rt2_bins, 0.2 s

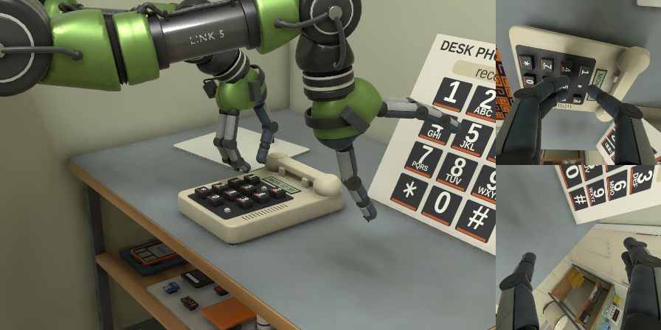R 534 -300 1012, 72 -12 -68, 67 -12 73, 126, tips 0 -75 146, 12 74 147, -12 74 147. L 462 27 926, 8 -10 -99, 96 28 5, 26, tips 0 21 146, 12 -21 147, -12 -21 147. Base. Camera 23 -1002 1339, 36 86 -35, 92 -40 -3

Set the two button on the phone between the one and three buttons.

0 128 128 128 128 128 128 0 128 128 128 128 128 128 128 128 128 146 160 133 114 94 156 204 128 128 128 128 128 128 128 128 128 128 128 128
